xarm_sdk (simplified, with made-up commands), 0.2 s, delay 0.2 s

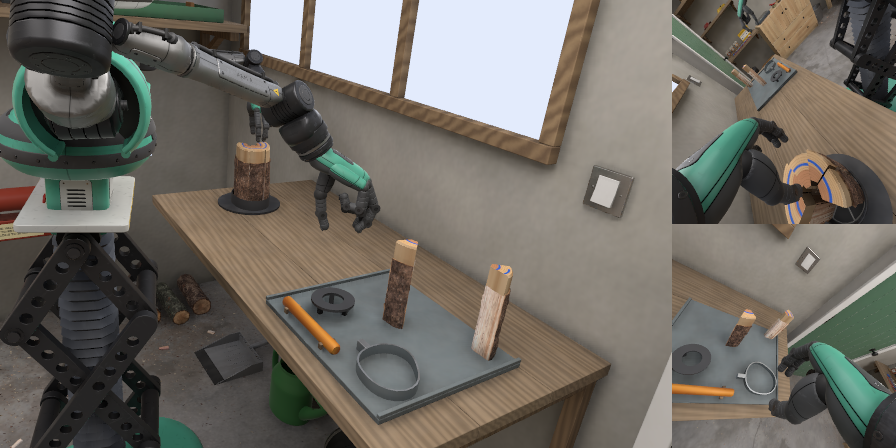R 415 -325 297, 1 -2 -100, 99 -11 1, 42, tips 15 18 125, 24 75 126, 7 75 125, -10 40 66, -21 39 60. L 399 484 244, 4 1 -100, -16 99 1, 65, tips 15 -6 124, 24 -87 125, 6 -86 125, -10 -41 65, -21 -40 59. Base. Camera 131 -1126 643, 30 88 -38, 95 -28 11
right.set_servo_cartesian([415.1, -324.8, 297.0, 179.3, 1.1, 83.7])
right.set_gripper_position(371)
right.move_thumb(14.6, 18.4, 124.8)
right.move_index(23.6, 75.2, 125.8)
right.move_middle(6.8, 75.3, 125.3)
right.move_ring(-9.8, 40.0, 65.7)
right.move_little(-21.4, 39.3, 59.5)
left.set_servo_cartesian([398.5, 484.0, 244.2, 179.5, 2.2, -171.1])
left.set_gripper_position(577)
left.move_thumb(14.6, -6.3, 124.3)
left.move_index(23.9, -86.7, 125.3)
left.move_middle(6.3, -86.2, 125.0)
left.move_ring(-9.8, -40.5, 65.3)
left.move_little(-21.1, -39.5, 59.0)
base.move(0.0, 0.0, 0.0)

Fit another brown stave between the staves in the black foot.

right.set_servo_cartesian([415.3, -324.4, 297.0, 179.3, 1.1, 83.7])
right.set_gripper_position(370)
right.move_thumb(14.7, 18.5, 124.8)
right.move_index(23.6, 75.3, 125.8)
right.move_middle(6.8, 75.2, 125.2)
right.move_ring(-9.8, 40.0, 65.3)
right.move_little(-20.9, 39.3, 59.0)
left.set_servo_cartesian([398.5, 484.1, 246.3, 179.5, 2.1, -171.1])
left.set_gripper_position(576)
left.move_thumb(14.6, -6.6, 124.3)
left.move_index(23.9, -86.9, 125.3)
left.move_middle(6.4, -86.3, 124.9)
left.move_ring(-9.9, -40.3, 65.3)
left.move_little(-20.7, -39.6, 59.2)
